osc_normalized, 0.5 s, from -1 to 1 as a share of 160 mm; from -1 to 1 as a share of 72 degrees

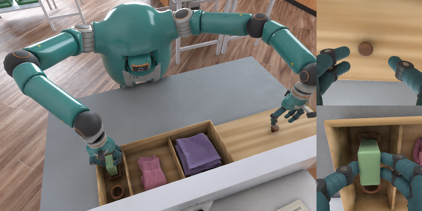R 578 -209 101, 0 0 -100, -7 100 0, 23, tips 0 -20 145, 12 20 147, -12 20 146. L 587 484 110, 0 0 -100, 4 -100 0, 53, tips 0 36 146, 12 -35 147, -12 -35 146. Base. Camera 934 -76 767, -65 12 -75, 24 97 -5

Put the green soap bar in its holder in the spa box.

[0.000, 0.006, -0.058, 0.000, 0.000, 0.000, 0.88, 0.000, 0.000, 0.000, 0.000, 0.000, 0.000, 0.000, 0.000, 0.000, 0.000, 0.000, 0.000, 0.000, 0.000, 0.000, 0.15, 0.000, 0.000, 0.000, 0.000, 0.000, 0.000, 0.000, 0.000, 0.000, 0.000, 0.000, 0.000]
